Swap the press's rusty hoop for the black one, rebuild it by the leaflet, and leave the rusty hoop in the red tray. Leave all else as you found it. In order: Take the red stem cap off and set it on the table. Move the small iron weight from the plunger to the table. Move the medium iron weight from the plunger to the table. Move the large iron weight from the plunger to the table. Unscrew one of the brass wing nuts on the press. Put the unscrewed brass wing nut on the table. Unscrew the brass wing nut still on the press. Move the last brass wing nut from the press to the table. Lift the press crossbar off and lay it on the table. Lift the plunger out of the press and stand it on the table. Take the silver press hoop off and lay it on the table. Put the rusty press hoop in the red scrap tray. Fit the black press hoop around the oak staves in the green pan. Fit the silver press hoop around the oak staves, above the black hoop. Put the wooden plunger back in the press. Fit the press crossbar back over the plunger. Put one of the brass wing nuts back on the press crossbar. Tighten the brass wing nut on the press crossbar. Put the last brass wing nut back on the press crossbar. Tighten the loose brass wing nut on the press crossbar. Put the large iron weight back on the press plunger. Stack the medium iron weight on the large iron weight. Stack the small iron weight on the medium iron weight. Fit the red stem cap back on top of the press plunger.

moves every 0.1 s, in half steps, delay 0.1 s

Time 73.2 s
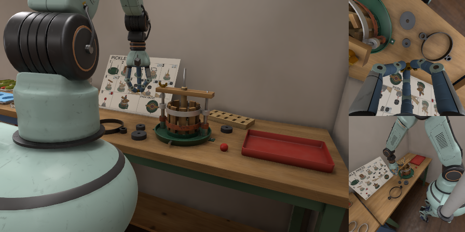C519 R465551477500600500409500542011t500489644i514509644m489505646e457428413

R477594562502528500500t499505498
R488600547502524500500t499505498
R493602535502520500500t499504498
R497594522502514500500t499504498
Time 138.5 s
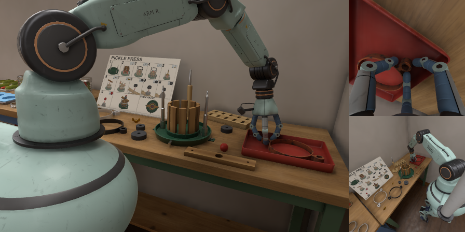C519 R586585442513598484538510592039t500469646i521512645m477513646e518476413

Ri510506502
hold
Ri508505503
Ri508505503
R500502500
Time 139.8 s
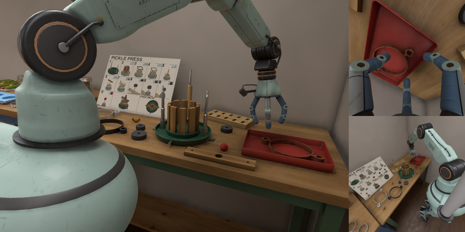C519 R585566442513598484537510592090t500446647i546527647m455526648e515465411

R444412484499490504500i520511499m479512499
R422428479499488504500
R408446479501486504500t500497499
R400462480501484506500i501501500
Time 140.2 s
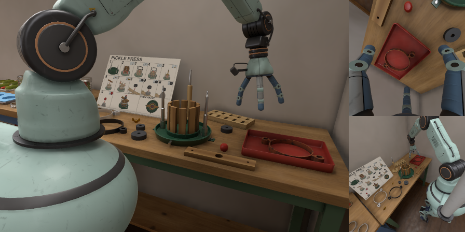C519 R572549438512598485529510595142t500419647i571540647m429541647e504447406

R391474483499484506500t500499500
R389482485499484506500
R388488489501482508500
R388494491501482508500
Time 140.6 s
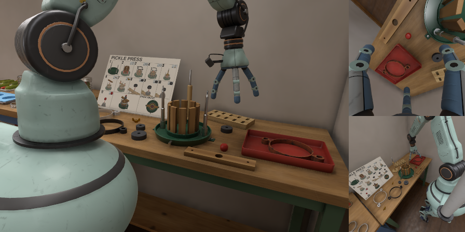C519 R548544434511599488517511598142t500417647i571541647m429541647e489432400

R387500497501480506500
R387506501501480506500
R387510503501480506500
R390512505501480506500
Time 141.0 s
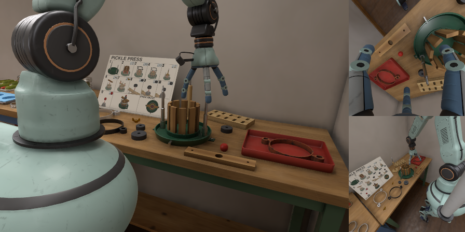C519 R523544433509599490501510599142t500418647i571541647m429541647e476423395

R390514509503480508500
R389516513503480508500
R389520517503480506500
R390522521503480505500
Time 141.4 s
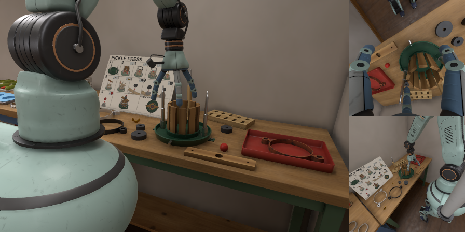C519 R499547435506600493485508599142t500418647i571541647m429541647e466419393

R392524526503480506500
R393526528503480506500
R395528532503480505500
R394530536503480505500
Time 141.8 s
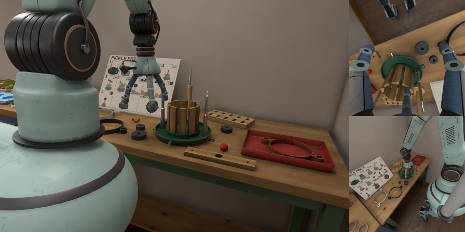C519 R476553440504600495471506595142t500418647i571541647m429541647e459419396

R396530540503482506500
R399532543503484506500
R401534547503484505500
R404534553503486505500
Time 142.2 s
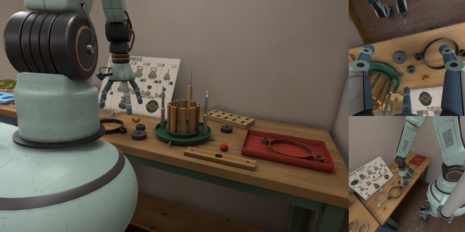C519 R454559449502600498458503591142t500418647i571541647m429541647e452422404

R407536558501488504500
R413536559502488502500
R430530553504490503500
R448524543504494503500
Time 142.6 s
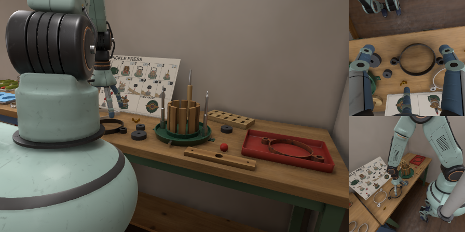C519 R435566461501600499449502586142t500418647i571541647m429541647e443429416

R472514524
hold
hold
hold
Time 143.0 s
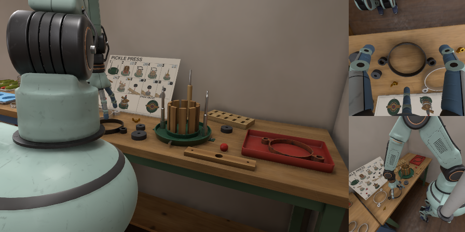C519 R430569465500600500448500585142t500418647i571541647m429541647e440433421

hold
R508516515
R516532528
R518542533
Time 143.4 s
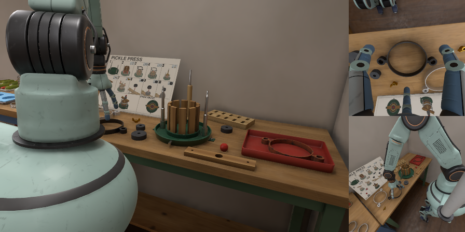C519 R431571467500600500448500585142t500418647i571541647m429541647e440434422

R514546530500502500500
R508546517
R503544505t500505500i496497500m505498500
R502536500
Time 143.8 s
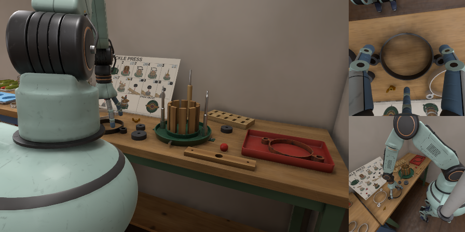C519 R433581472500600499449500586142t500418647i571541647m429541647e441442430

R500528500i496498500m504498500
R500514500t500503500i497498500m503498500
Rt500503500i496498500m503498500
Rt500503500m503498500
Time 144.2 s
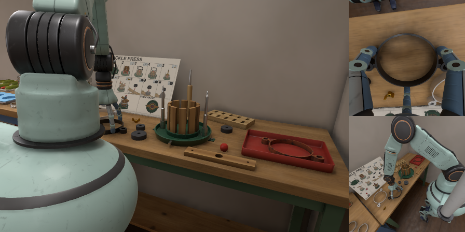C519 R433586472500600500449500586136t500423647i566538647m435538647e441446434

Rt500498500i501501500m503498500
R500500500t500499500i500499500m499500500
Rt500506501i492495502m506496501
Rt500513502i484490503m514492503
Rt500516503i479488503m520489503
R500498500m519489503
R500486500
R500472500
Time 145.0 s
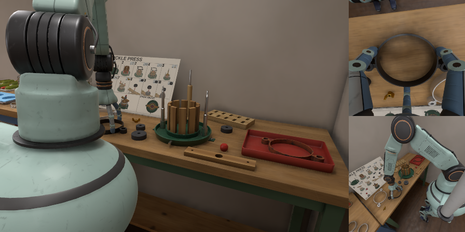C519 R433585472500600500449500586131t500425647i564537647m438536647e441446434

R500456500
R502444500
R506424499
R514410498
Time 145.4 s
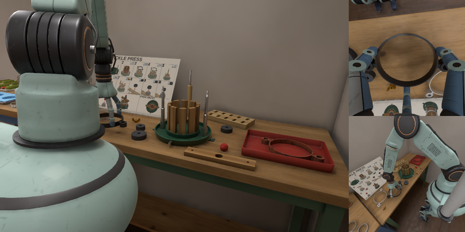C519 R433577472500600500449500586131t500425647i564537647m438536647e441440429

R529404496500498502500
R545404494
R560412490498496500500
R568420487
